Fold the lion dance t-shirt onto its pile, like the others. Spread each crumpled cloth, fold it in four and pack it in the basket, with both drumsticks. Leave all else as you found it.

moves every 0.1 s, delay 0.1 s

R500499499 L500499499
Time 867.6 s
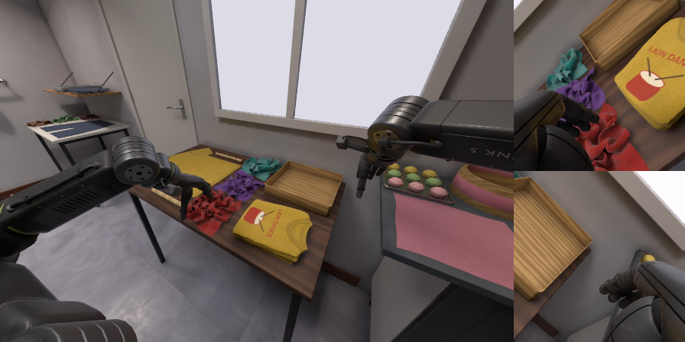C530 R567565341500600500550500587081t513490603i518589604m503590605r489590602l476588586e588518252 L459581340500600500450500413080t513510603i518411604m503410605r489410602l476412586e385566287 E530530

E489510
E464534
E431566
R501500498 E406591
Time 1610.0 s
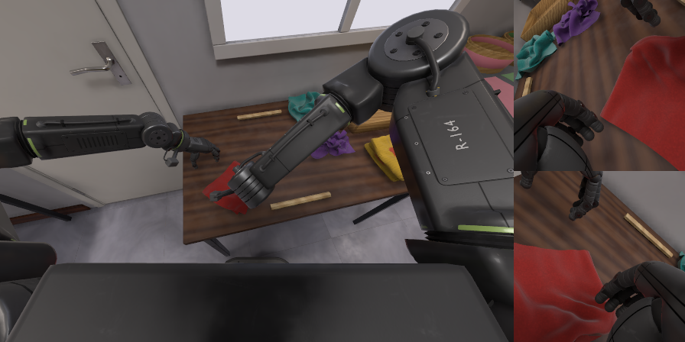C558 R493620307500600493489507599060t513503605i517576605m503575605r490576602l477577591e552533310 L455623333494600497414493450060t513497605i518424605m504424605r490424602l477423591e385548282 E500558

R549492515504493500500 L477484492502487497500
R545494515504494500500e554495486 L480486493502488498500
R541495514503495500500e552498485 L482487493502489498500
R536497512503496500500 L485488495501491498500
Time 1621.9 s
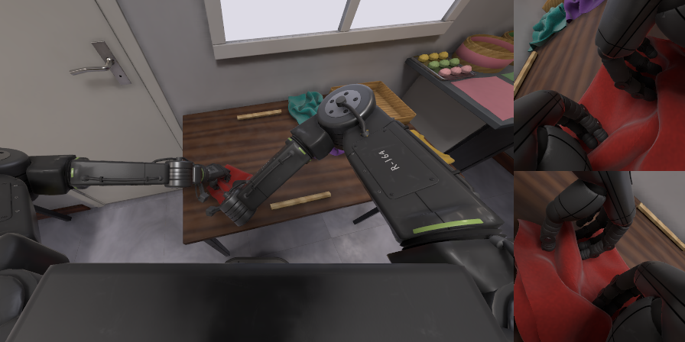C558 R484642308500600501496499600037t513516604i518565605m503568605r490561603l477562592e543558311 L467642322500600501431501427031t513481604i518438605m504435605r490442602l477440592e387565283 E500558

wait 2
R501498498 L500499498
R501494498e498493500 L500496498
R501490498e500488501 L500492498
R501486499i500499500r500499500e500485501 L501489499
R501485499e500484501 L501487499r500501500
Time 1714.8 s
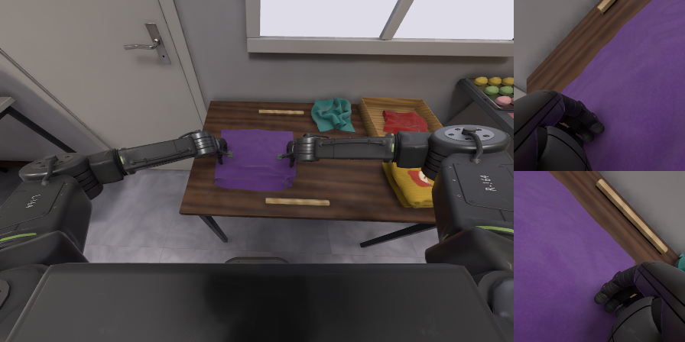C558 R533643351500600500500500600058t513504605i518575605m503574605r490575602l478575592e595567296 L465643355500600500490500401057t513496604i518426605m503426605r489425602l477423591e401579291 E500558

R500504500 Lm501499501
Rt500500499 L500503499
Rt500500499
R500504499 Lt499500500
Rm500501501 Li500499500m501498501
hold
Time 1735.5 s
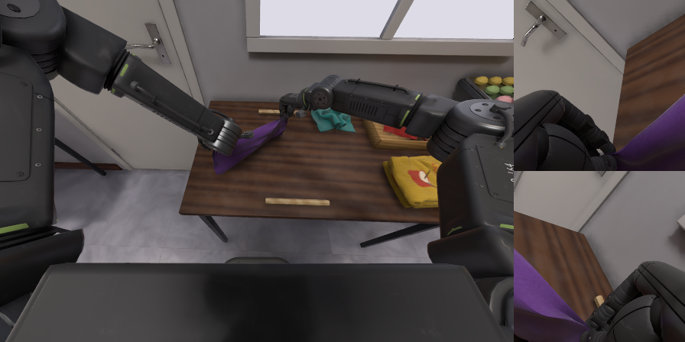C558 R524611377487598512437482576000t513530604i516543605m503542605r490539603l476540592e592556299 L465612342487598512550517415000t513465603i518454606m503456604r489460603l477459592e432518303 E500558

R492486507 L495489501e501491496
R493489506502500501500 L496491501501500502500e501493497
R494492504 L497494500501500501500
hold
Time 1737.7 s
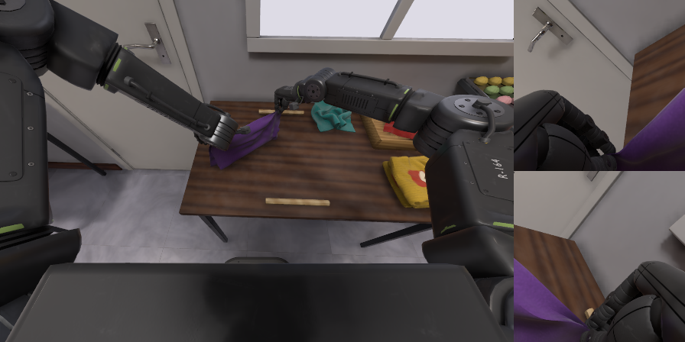C558 R519608382484598513440480577000t513530604i516543605m503542605r490539603l476540592e587557302 L462610345485598514550519415000t513465603i518455606m503456604r489460603l477459592e431517303 E500558

R511515487498500498500 L505518496498500498500
R513513483498500498500e511499494 L509517492498501497500e507510506
R514512481498500497500e513498493 L511515488498501497500e508510506
R514512481498500497500 L512514486497500497500e508508505
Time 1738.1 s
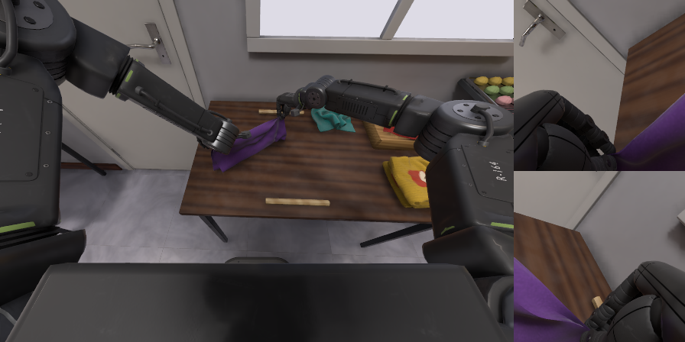C558 R522614380486598511440483578000t513530604i516543605m503542605r490539603l476540592e589558301 L463616345487598512550517415000t513465603i518455606m503456604r489460603l477459592e432521305 E500558

R513512482497500497500 L512513486497500497500
R512512484497500497500 L511512487497500497500
R511511486 L510511488498500497500
R509510488498500498500 L509509489498500497500
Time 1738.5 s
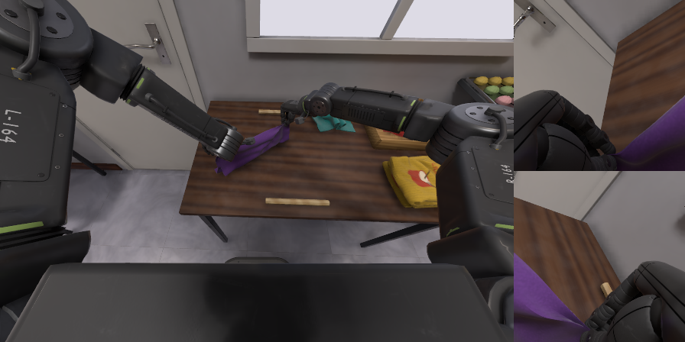C558 R526618375489599509440486579000t513530604i516543605m503542605r490539603l476540592e593558299 L467620341490599509550513415000t513465603i518455606m503456604r489460603l477459592e434524306 E500558

R508508490498500498500 L508506490
R505506493
hold
hold
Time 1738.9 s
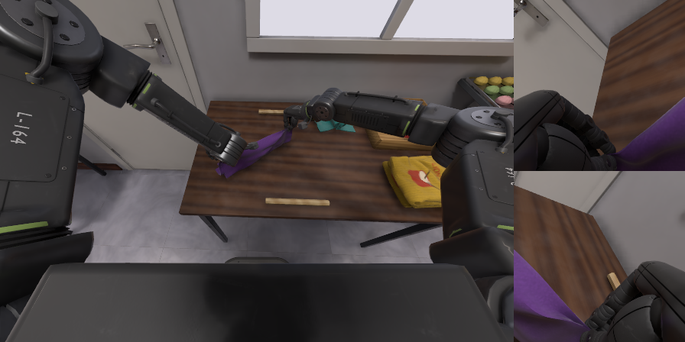C558 R529621372491599507439489579000t513530604i516543605m503542605r490539603l476540592e595558297 L469623338492599507551510414000t513465603i518454606m503456604r489460603l477459592e435526307 E500558

hold
hold
R502502496499501499500 L502503496499500499500
R504506493499501498500 L505507492498500498500e497511503
R508511489498502497500 L509511488497500497500e494519505
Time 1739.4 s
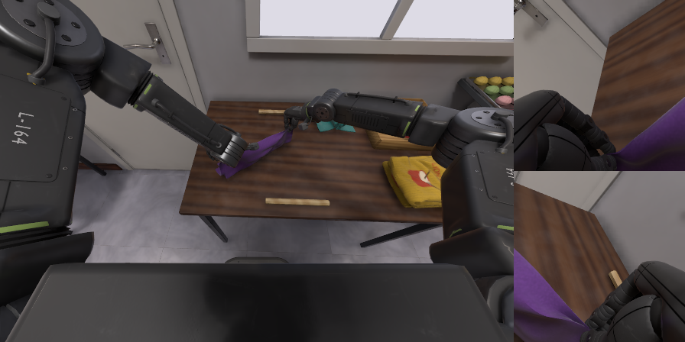C558 R530621371492599507439490579000t513530604i516543605m503542605r490539603l476540592e595558297 L470623338492599507551510414000t513465603i518454606m503456604r489460603l477459592e435526307 E500558

R510515487497502496500 L511513486497500496500e495520505
R512518486496502495500 L513516484496500495500e499519505
R513520485496502494500 L515518482496500495500e503517505
R514521485495501494500 L517518481495500494500
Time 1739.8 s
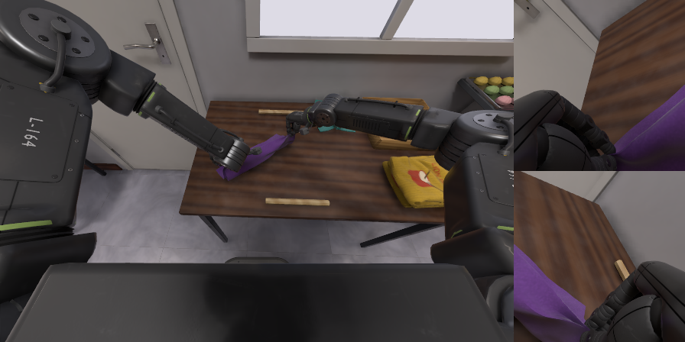C558 R532626368496600504441494580000t513530604i516543605m503542605r490539603l476540592e597559296 L473627334496600504551505414000t513465603i518454606m503456604r489460603l477459592e434531308 E500558

R515521485494500493500 L517519481495500494500
R514521486494500494500 L515519483495500494500
R513521487495500494500 L513520485495500494500e499523504
R510519489496500495500 L511519488496500495500e495524504
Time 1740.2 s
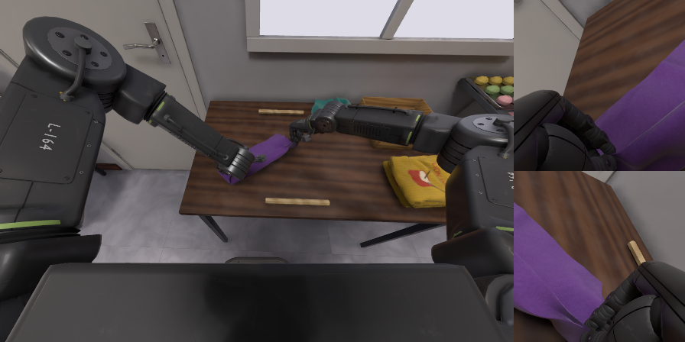C558 R537632364502600498441502581000t513530604i516543605m503542605r490539603l476540592e598560295 L478632329501600498551498414000t513465603i518454606m503456604r489460603l477459592e436536310 E500558

R508517491497500496500i501487494 L508517491497500496500e494525503
R504511494 L504512494e495520501
Re498502501 Le496511500
L501502498499500499500
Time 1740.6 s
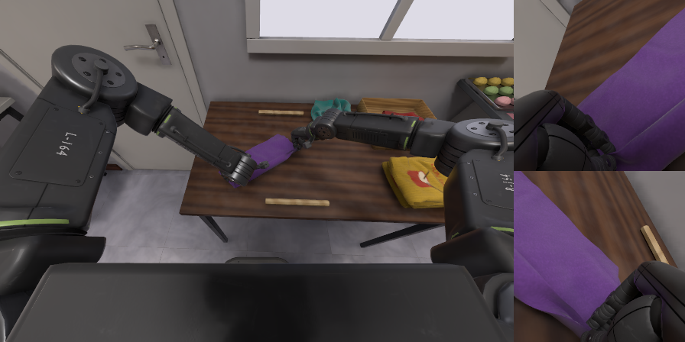C558 R540638361506600495441508581000t512531604i514543606m503542605r490539603l476540592e598562295 L482639326506600495551493414000t513465603i518454606m503456604r489460603l477459592e435544311 E500558

hold
hold
hold
Rt502519492
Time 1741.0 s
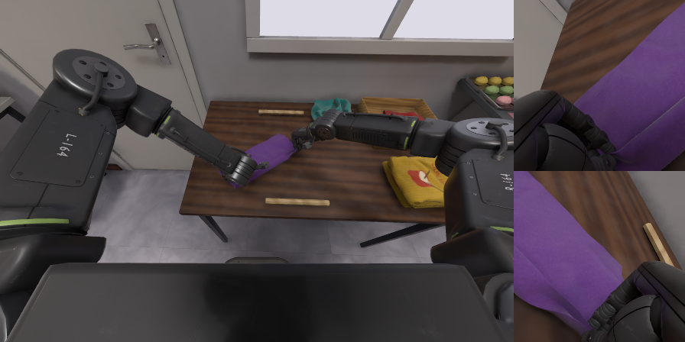C558 R540639361507600494442509581000t512531604i514544605m503542605r490539603l476540592e598562295 L482639325507600494551491414000t513465603i518454606m503456604r489460603l477459592e434544311 E500558

R500499499t501509496i503494498m500502499r499507501l498506501 Lt501494497i499503498m501497500r499493501l497493502
Rt501492500i503510501m500514500r499519501l497517502 Lt500512501i500488500m500487501r499481501l497481502
Rt500479501i502525501m500523501r498527500l500527500 Lt499524501i500478500m500478501r498471501l499474500
Rt500476501i501526499m500519500r501525499 Lt499526502r501480500l501480499
Rt500484500m500513499r501514499l502513499 Li500486499m500486500r502491498
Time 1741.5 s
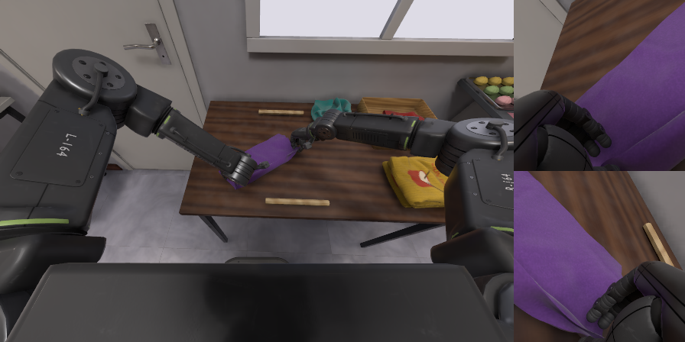C558 R540639361507600494442509581027t513520605i517559607m503559606r488560603l474561594e598562295 L482639325507600494551491414027t513480604i518439606m503440605r487438604l475438593e434544311 E500558

Ri501506499m500507500r501506499l502507499 Lt500507500r502495498l502494499
Rm500505500l501504499
Li500499500l501497499
Rm500501500
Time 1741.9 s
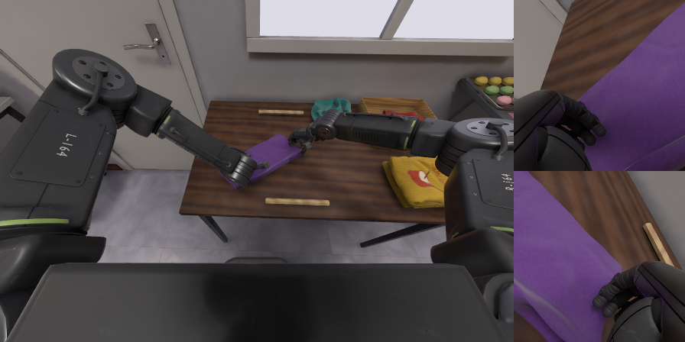C558 R540639361507600494442509581048t513509604i518570605m503570605r489570602l477571592e598562295 L482639325507600494551491414048t512491605i518430605m503430605r490430602l477429592e434544311 E500558

hold
R500500498498500500500 L500500498499500500500
R501500497497500499500 L501500496497501500500
R502500495496500499500 L502500495496501499500
R502500494496500498500 L503500494495501499500
R503500493496501498500 L503500494495501499500
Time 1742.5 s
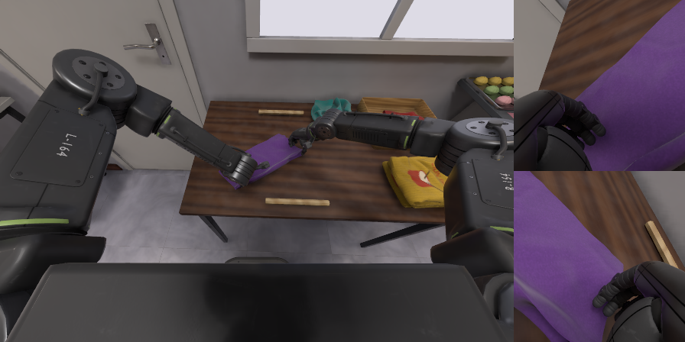C558 R541639360507599492442511580049t513509604i518570606m503570605r489570602l477571592e598562295 L482639325507599492550489414048t512491604i518430605m503430605r490430602l477428591e434544311 E500558

R503499493496501498500 L504500493495501498500
R504499492495501497500 L504499492495502498500
R504499492495501497500 L505499491495502497500
R505500491495501497500 L505499490495502497500
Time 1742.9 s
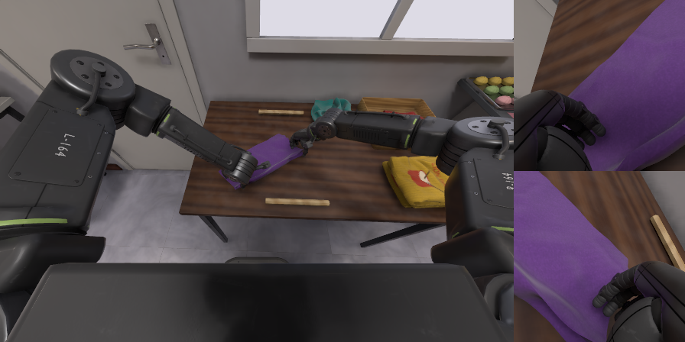C558 R542639358509599488443515580049t513509604i518570606m503570605r489570602l477571592e598561295 L484639323508599486549484414048t512491604i518430605m503430605r490430602l477428591e433544311 E500558

R505500490496501497500 L506500490496503497500
R506499489497501497500 L506500489497503498500
R506499489498501498500 L507500488498503499500
R506499488 L508499487
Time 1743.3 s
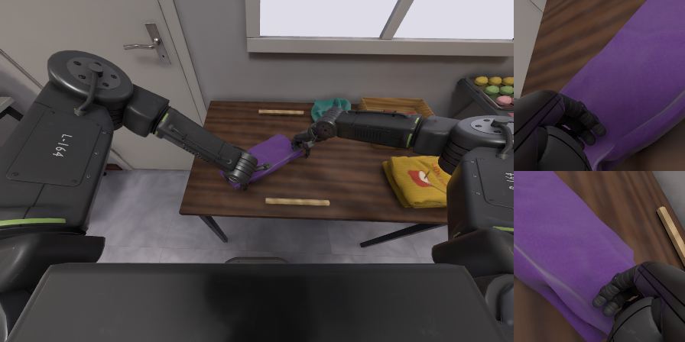C558 R544639355512598483444521580049t513509604i518570606m503570605r489570602l477571592e598560294 L486639320510598482546479414048t512491604i518430605m503430605r490430602l477428591e433545311 E500558

R507499487499501499500 L508499487499503500500
R507499487 L507499487
R507498488499502500500 L506499489500503500500
R505498490 L505497491500503500500
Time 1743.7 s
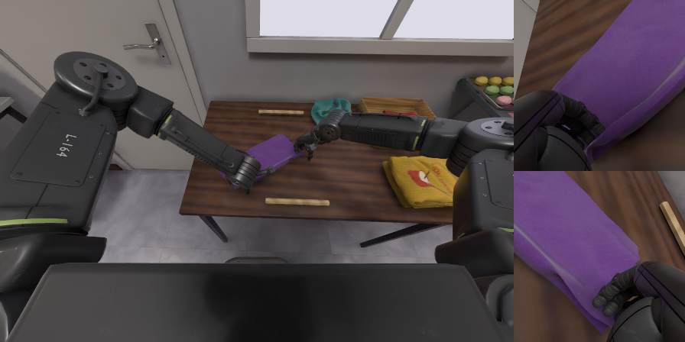C558 R546639352513597482445522580049t513509604i518570606m503570606r489570602l477571592e601560292 L488639317510598480544478413048t512491604i518430605m503430605r490430602l477428591e434545311 E500558

R504496492500502500500 L504496493501504500500
R503494493501502500500 L503493494501504500500e504493500
R502492494502503501500 L502491495502505500500
R502489495502503501500 L501489495502505501500
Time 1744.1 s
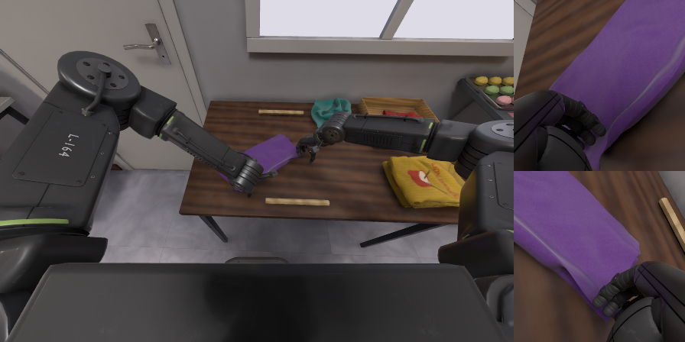C558 R548638349512597481447522581049t513509604i518570606m503570606r489570602l477571592e603559291 L489638314509598480541478411048t512491604i518430605m503430605r490430602l477428591e436545311 E500558

R502486495502504502500 L501487496502505501500
R501484496502504502500 L501485497503505501500
R501483497503504502500 L501485497503505501500
R500486498 L500488499
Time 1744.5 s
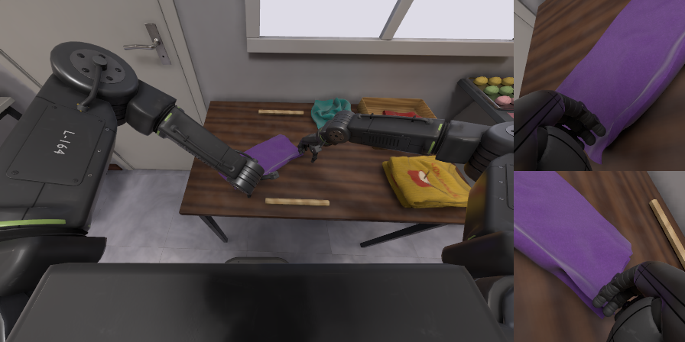C558 R548635348510598483449520584049t513509604i518570606m503570606r489570602l477571592e606558288 L490635313507598482536481409048t512491604i518430605m503430605r490430602l477428591e436542311 E500558

hold
hold
hold
L499499499
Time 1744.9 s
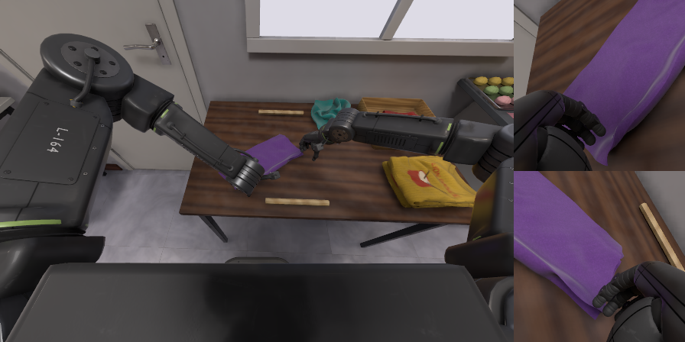C558 R548632348509598485451517585049t513509604i518570606m503570606r489570602l477571592e607557287 L490632313506598484534483407048t512491604i518430605m503430605r490430602l477428591e436540311 E500558

hold
L499498499500501500500
R498496499501501500500 L497493502501503500500
R497492500501502500500 L495487506502505500500
R495487500502503501500e499492502 L493481510503508501500
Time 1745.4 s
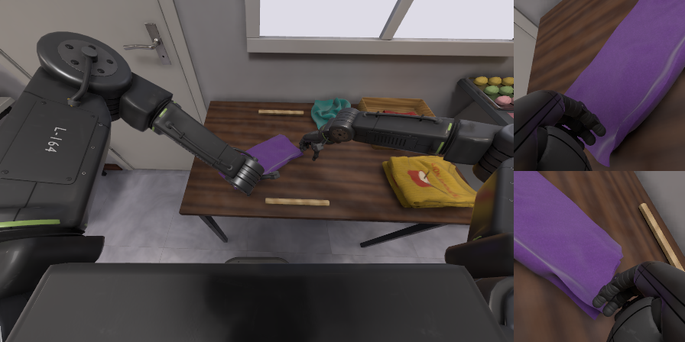C558 R548632348508598485451517586049t513509604i518570606m503570606r489570602l477571592e607557287 L490631313506598484533483407048t512491604i518430605m503430605r490430602l477428591e436539311 E500558

R493484500502504501500e500492503 L491477513503510501500e485477493
R492482501502504501500 L489474516503512501500e483474490
R491481501502505501500 L488473518503513501500
R490480502503506501500 L488474521504515501500
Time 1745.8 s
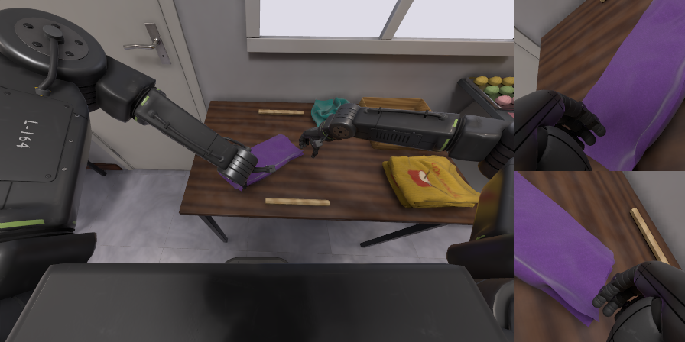C558 R547627349507599487455515588049t513509604i518570606m503570606r489570602l477571592e607554287 L487624318503599487523486404048t512491604i518430605m503430605r490430602l477428591e432533309 E500558

R489480502503506501500 L487477524504516501500
R487481503503507501500 L487482527504517500500e472492489
R486483503503507501500 L488485530503518500500e467502490
R485485503503508501500 L488488533503518500500e462511490
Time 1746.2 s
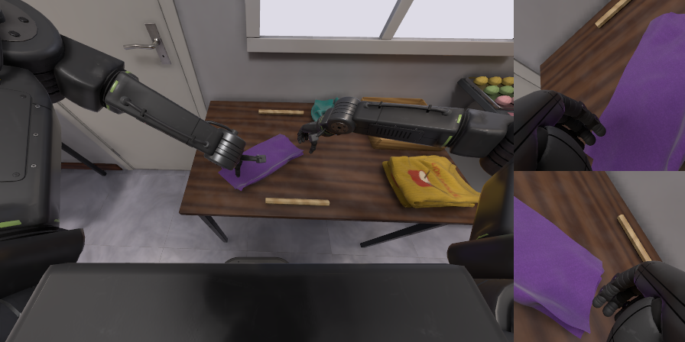C558 R543621350505599489460512591049t513509604i518570606m503570606r489570602l477571592e607553288 L484617325501599490506490401048t512491604i518430605m503430605r490430602l477428591e425527305 E500558

R484486504503508501500 L487489535503519500500e462520490
R483487504503508501500 L486491537504519500500e465521490
R482487505503508501500 L486491539504519499500
R481488505503509501500 L487492541504520499500
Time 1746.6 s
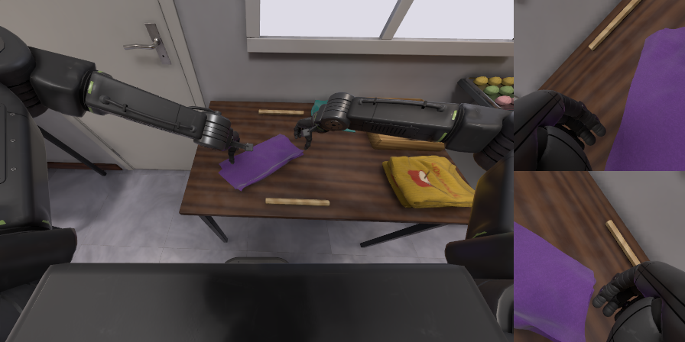C558 R539617351503600492468509594049t513509604i518570606m503570606r489570602l477571592e605552290 L480614336499600493486493401048t512491604i518430605m503430605r490430602l477428591e414531302 E500558

R480489505503509501500 L488492543503520499500e485509494
R480490506503509501500 L488492544503520499500e489509496
R479491506503509501500 L489493545503520499500e493508498
R479491507503509501500 L489494546503520498500e498509501
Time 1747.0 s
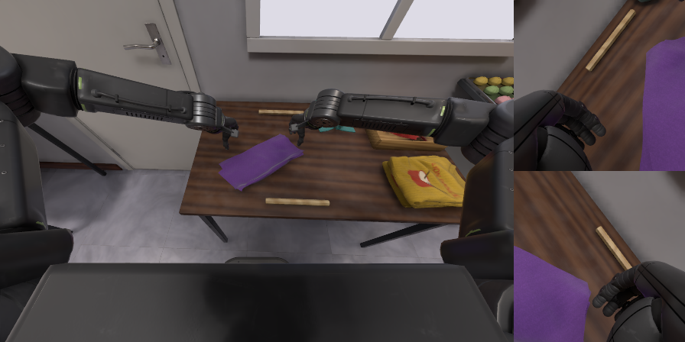C558 R533614353502600494477506597049t513509604i518570606m503570606r489570602l477571592e601551293 L477612349498600496466495406048t512491604i518430605m503430605r490430602l477428591e408533300 E500558

R479492506503509501500 L490494546503519498500e501514504
R479493506503509500500 L491494546503518498500e504517506
R480494506502509500500 L492495545503517499500
R480495506502509500500 L493496544502517499500
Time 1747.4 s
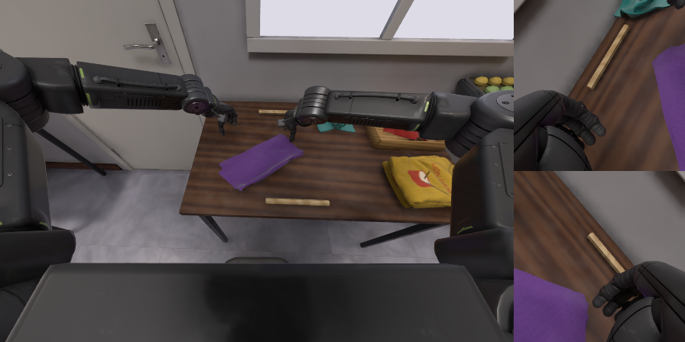C558 R527612356501600497486503599049t513509604i518570606m503570606r489570602l477571592e596551297 L474611364499600498448498415048t512491604i518430605m503430605r490430602l477428591e408537300 E500558

R480495506502508500500 L494497542502516499500
R481497506502508500500 L495497540502515499500
R483497505502507500500 L496498537502514499500
R485498504502506500500 L497499533501512499500
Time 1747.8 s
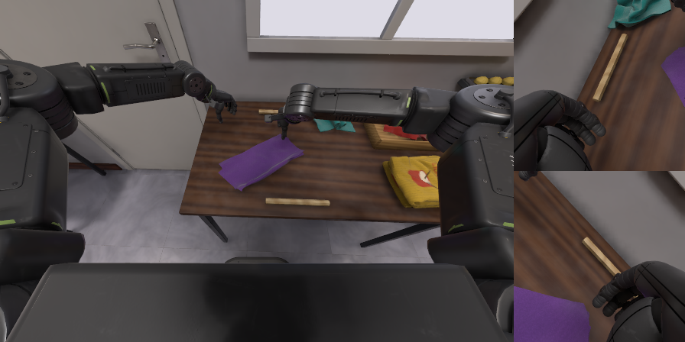C558 R521610358501600499494501600049t513509604i518570606m503570606r489570602l477571592e590551301 L472610375499600499436499423048t512491604i518430605m503430605r490430602l477428591e411543303 E500558

R487498504501505500500 L497500528501511500500
R491499502 L498500518
L499499509501504500500
hold
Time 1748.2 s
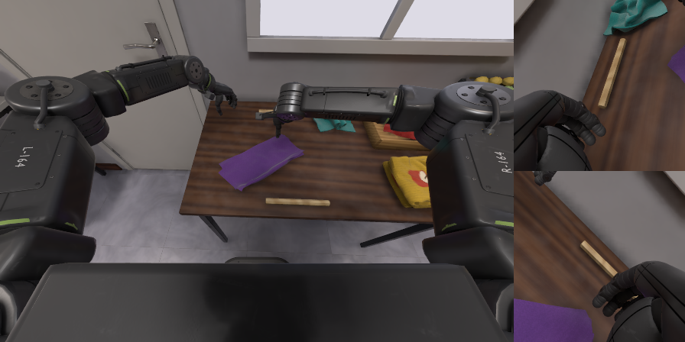C558 R517610359500600500500500600049t513509604i518570606m503570606r489570602l477571592e585552303 L471610385500600500427500432048t512491604i518430605m503430605r490430602l477428591e418551306 E500558

R499499499
hold
hold
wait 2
R501500499
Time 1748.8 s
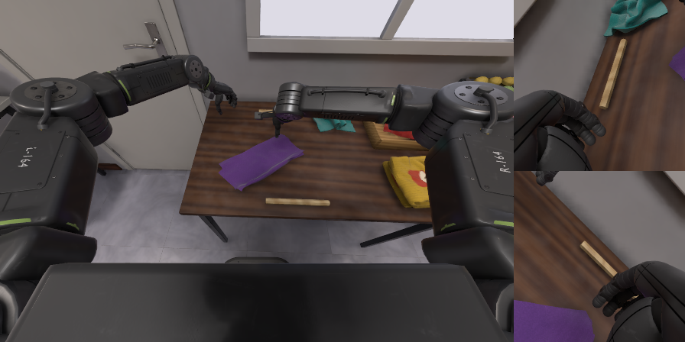C558 R517610359500600500500500600049t513509604i518570606m503570606r489570602l477571592e584552304 L471610386500600500426500432048t512491604i518430605m503430605r490430602l477428591e419551307 E500558

Re498499501
hold
hold
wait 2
B500502496
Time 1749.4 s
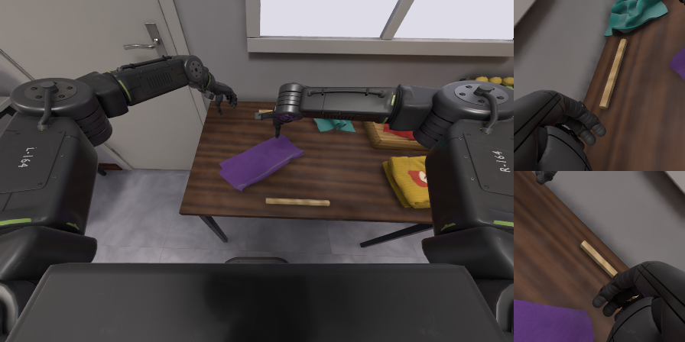C558 R517610359500600500500500600049t513509604i518570606m503570606r489570602l477571592e584551304 L471610386500600500426500432048t512491604i518430605m503430605r490430602l477428591e419552307 E500558

B501509485
B502519469
L499500499 B503529454
B503536441
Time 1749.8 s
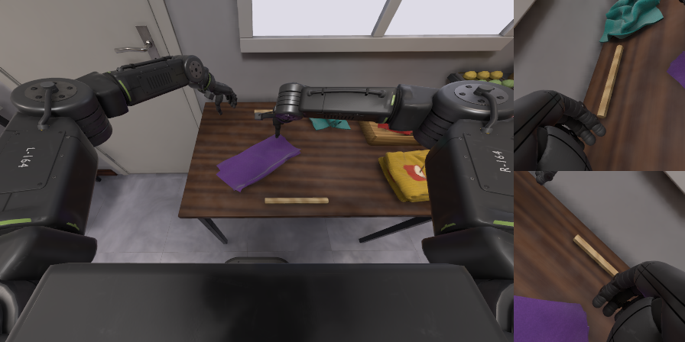C558 R516610360500600500500500600049t513509604i518570606m503570606r489570602l477571592e583551305 L471610386500600500426500432048t512491604i518430605m503430605r490430602l477428591e417552305 E500558

B504542432
B505545427
B506545426
B505542430
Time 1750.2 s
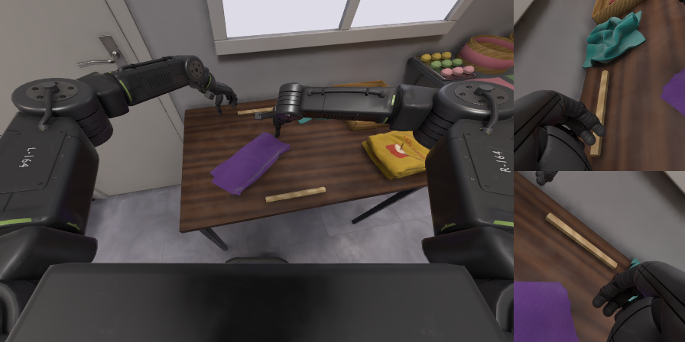C558 R517610360500600500500500600049t513509604i518570606m503570606r489570602l477571592e584551306 L472610386500600500426500432048t512491604i518430605m503430605r490430602l477428591e419552305 E500558

B504537438
B503530450
B502521465
B501511482
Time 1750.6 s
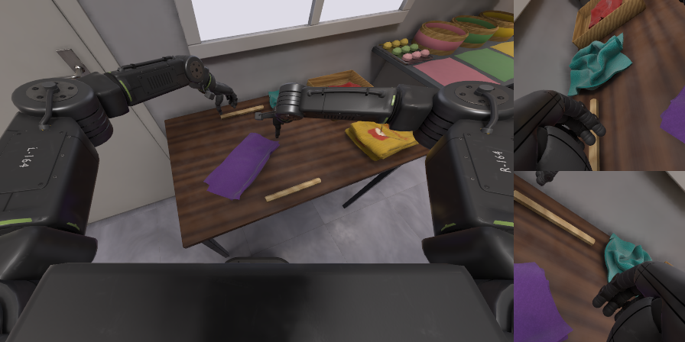C558 R517610360501600500500500600049t513509604i518570606m503570606r489570602l477571592e585551305 L472610386500600500426500432048t512491604i518430605m503430605r490430602l477428591e419552306 E500558

hold
hold
hold
hold
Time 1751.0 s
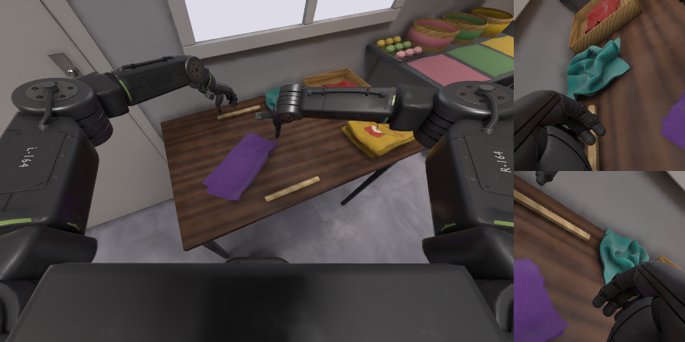C558 R517610359500600500500500600049t513509604i518570606m503570606r489570602l477571592e584551304 L471610386500600500426500432048t512491604i518430605m503430605r490430602l477428591e419552307 E500558

hold
R497504502t500498501i500502500m500502500r500502500l500502500 L507502495500501500500t500502500i500498500m500498500r500498500l500499500
R495510504 L515506491
R493516507t500499500 L523511486500502500500
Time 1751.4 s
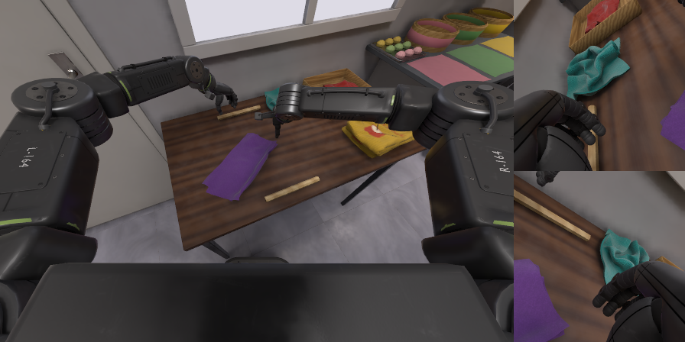C558 R517611360500600500500500600051t513507605i518570606m503571606r489571602l477573592e584551304 L472610386500600500426500432050t512492605i518429605m503429605r490429602l477427591e419552307 E500558

R491521509 L527516484500502500500l500499500
R490525510 L529520483500503500500
R489529510 L530524483500503500500
R490532508 L528529484
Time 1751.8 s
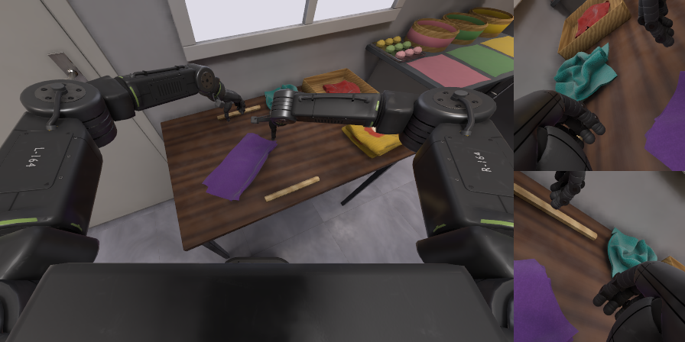C558 R514617363501600499500501600052t513507604i518571606m503572605r489572602l477573592e581555305 L480615381500600500425500434052t512493605i518428605m503428605r490428602l477426591e420553307 E500558

R490534507 L525532485500502500500e515513504
R491534505 L520535488
R491535504e484517502 L516537490
R493533502 L511538493
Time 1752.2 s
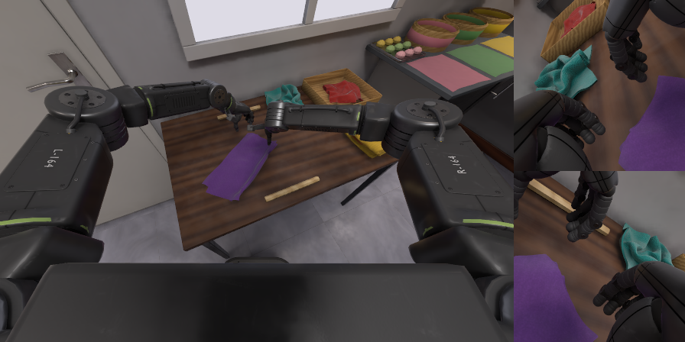C558 R511626365501600499500501600052t513507604i518571606m503572605r489572602l477573592e575561307 L487624378500600500423500436052t512493605i518428605m503428605r490428602l477426591e424556308 E500558

R495531501 L507538494
R498527500 L504533496
R499523499 L502528497
R500515499 L501519498
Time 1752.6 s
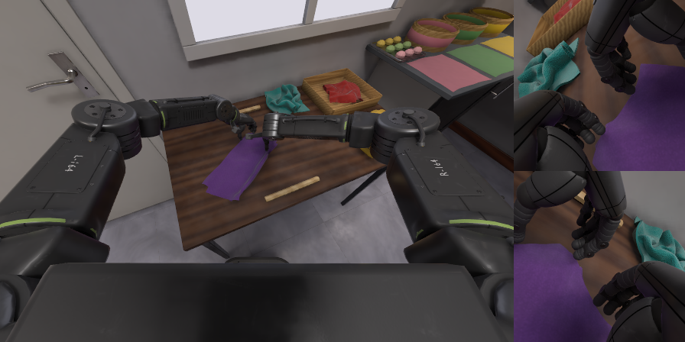C558 R509637366501600499500501600052t513507604i518571606m503572605r489572602l477573592e572566307 L490636376500600500423500436052t512493605i518428605m503428605r490428602l477426591e428563309 E500558

hold
hold
hold
hold
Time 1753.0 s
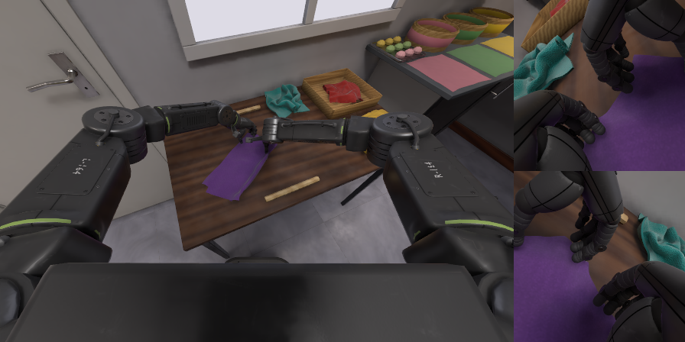C558 R509640366500600500500500600052t513507604i518571606m503572605r489572602l477573592e571568307 L490640376500600500423500436052t512493605i518428605m503428605r490428602l477426591e429566308 E500558

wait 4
L501498498
hold
hold
L500499498
hold
hold
R500500499 L500500498
R500501499501500501500 L500501498
R500502498 L500503498
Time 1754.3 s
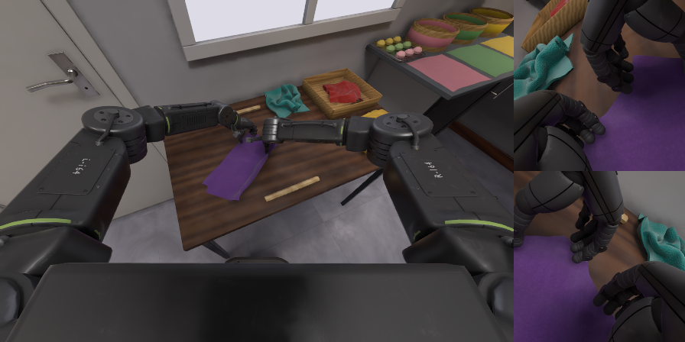C558 R509640366500600500500500600052t513507604i518571606m503572605r489572602l477573592e571568307 L490640376500600500423500436052t512493605i518428605m503428605r490428602l477426591e429566308 E500558

R500503498
L500502498
hold
hold
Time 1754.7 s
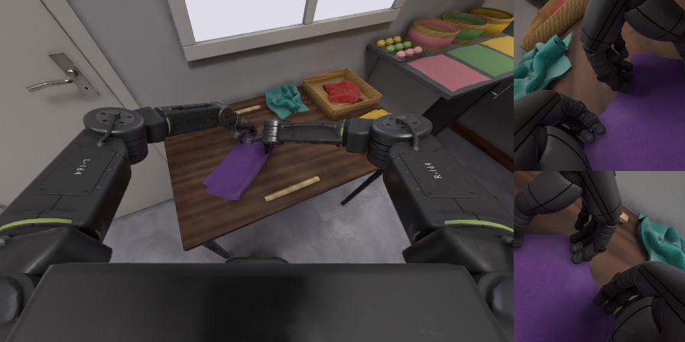C558 R509641366500600500500500600052t513507604i518571606m503572605r489572602l477573592e571569306 L490641376500600500423500436052t512493605i518428605m503428605r490428602l477426591e429567308 E500558

hold
hold
R501501499 L500501499
L500502499
R501502499 L500504499
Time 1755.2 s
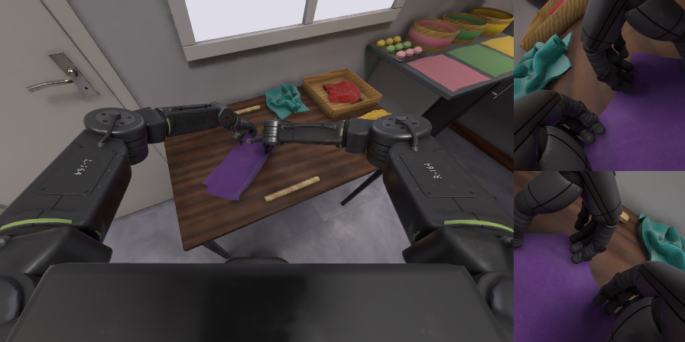C558 R509641366500600500500500600052t513507604i518571606m503572605r489572602l477573592e571569306 L490642376500600500423500436052t512493605i518428605m503428605r490428602l477426591e429567308 E500558

R500502499 L500504499
R500503499 L500504499
L500505498
R500502499
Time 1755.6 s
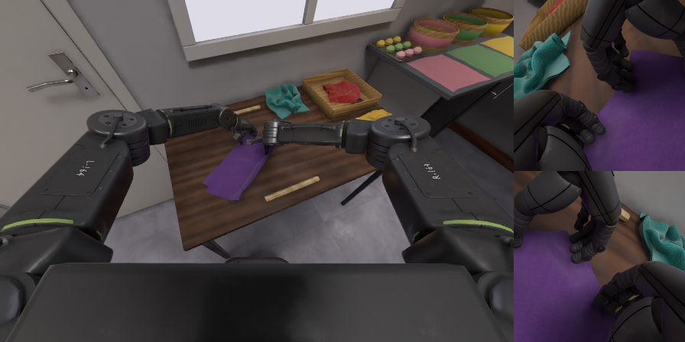C558 R509642366500600500500500600052t513507604i518571606m503572605r489572602l477573592e571570307 L490643376500600500423500436052t513493604i518428605m503428605r490428602l477426591e430568308 E500558

L500504498
R500502500
Rt499500500 L499503498m501500501
R500502499 Li499500501
R500502499m501499500
hold
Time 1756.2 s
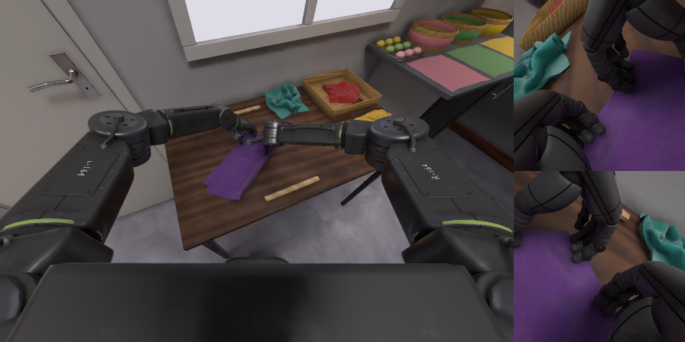C558 R509643366500600501501499600052t513507604i518571606m503572605r489572602l477573592e570570307 L490643376500600500423500436052t512493604i518428605m503428605r490428602l477426591e430568309 E500558

hold
Rt500504500i500497500m500496500r500496500l500496500 Lt500496500i500503500m500504500r500504500l500505500
R500503499t500510500i500491500m500491500r500490500l500490500 L500504499500500500500t500490500i500508500m500509500r500510500l500511500
Rt500512500i500488500m500488500r500488500l500488500 Lt500488500i500510500m500512500r500512500l500512500
